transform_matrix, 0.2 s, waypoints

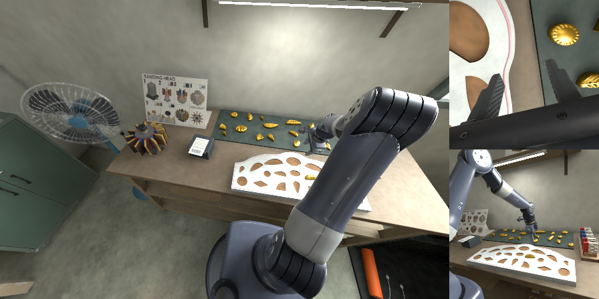R 579 -164 88, 24 0 -97, 97 11 24, 55. Base. Camera 15 167 707, 60 12 -79, 19 -98 0
matrix: -0.111 0.965 0.237 0.579 0.994 0.113 0.002 -0.164 -0.025 0.235 -0.972 0.088; gripper: 0.055
base: 0.000 0.000 0.000

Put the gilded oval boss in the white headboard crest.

matrix: -0.494 0.857 0.145 0.614 0.866 0.499 0.000 -0.158 -0.072 0.125 -0.989 0.085; gripper: 0.052
